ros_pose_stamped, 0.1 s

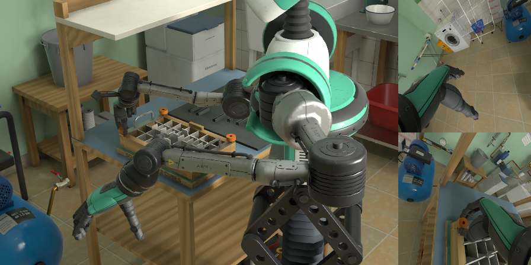R 586 -313 893, 0 0 -100, 52 -85 0, 20, tips 11 28 124, 23 63 125, 6 64 125, -10 43 56, -22 41 51. L 336 449 1069, 0 0 -100, -100 0 0, 96, tips 15 12 123, 21 -106 124, 4 -106 125, -13 -107 122, -28 -104 102. Base. Camera -85 1411 1833, 21 -86 -47, -98 -22 -3
right_pose: {position: {x: 0.5858, y: -0.3129, z: 0.8932}, orientation: {x: 0.963, y: 0.270, z: 0.000, w: 0.002}}
right_gripper: {position: 0.0205}
right_thumb: {thumb_x: 0.0111, thumb_y: 0.0279, thumb_z: 0.1239}
right_index: {index_x: 0.0231, index_y: 0.0631, index_z: 0.1248}
right_middle: {middle_x: 0.0058, middle_y: 0.0636, middle_z: 0.1246}
right_ring: {ring_x: -0.0101, ring_y: 0.0426, ring_z: 0.0562}
right_little: {little_x: -0.0217, little_y: 0.0414, little_z: 0.0513}
left_pose: {position: {x: 0.3356, y: 0.4490, z: 1.0692}, orientation: {x: -0.707, y: 0.707, z: -0.002, w: 0.001}}
left_gripper: {position: 0.0960}
left_thumb: {thumb_x: 0.0151, thumb_y: 0.0120, thumb_z: 0.1231}
left_index: {index_x: 0.0211, index_y: -0.1057, index_z: 0.1242}
left_middle: {middle_x: 0.0040, middle_y: -0.1062, middle_z: 0.1253}
left_ring: {ring_x: -0.0125, ring_y: -0.1069, ring_z: 0.1215}
left_little: {little_x: -0.0281, little_y: -0.1044, little_z: 0.1022}
base: {forward: 0.0000, left: 0.0000, turn_left: 0.000}

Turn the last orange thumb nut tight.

right_pose: {position: {x: 0.5864, y: -0.3126, z: 0.8930}, orientation: {x: 0.964, y: 0.265, z: -0.001, w: 0.002}}
right_gripper: {position: 0.0069}
right_thumb: {thumb_x: 0.0121, thumb_y: 0.0299, thumb_z: 0.1239}
right_index: {index_x: 0.0231, index_y: 0.0620, index_z: 0.1248}
right_middle: {middle_x: 0.0058, middle_y: 0.0626, middle_z: 0.1246}
right_ring: {ring_x: -0.0107, ring_y: 0.0422, ring_z: 0.0567}
right_little: {little_x: -0.0214, little_y: 0.0413, little_z: 0.0513}
left_pose: {position: {x: 0.3361, y: 0.4492, z: 1.0690}, orientation: {x: -0.707, y: 0.707, z: -0.002, w: 0.001}}
base: {forward: 0.0001, left: 0.0001, turn_left: 0.000}
